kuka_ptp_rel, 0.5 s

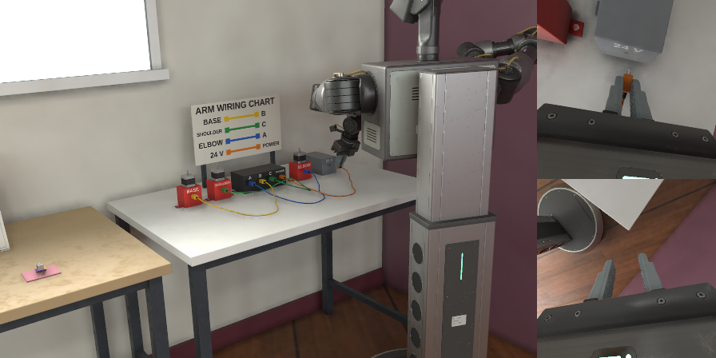R joints 120 55 -113 135 -71 11 99, 401 -308 211, 5 13 -99, 94 -35 0, 36. L joints 82 -6 -102 50 -70 -26 167, 687 46 50, 44 17 -88, 36 -93 0, 12. Torso joints 755. Base. Camera -1508 855 636, 94 -22 -26, -24 -97 -4

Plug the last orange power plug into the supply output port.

R: PTP_REL {A1 0.00, A2 0.05, A3 -0.01, A4 -0.01, A5 -0.01, A6 0.00, A7 -0.05}
L: PTP_REL {A1 -0.01, A2 0.93, A3 -0.24, A4 -2.11, A5 1.65, A6 1.05, A7 -3.13}
L: GRIP(0.2)
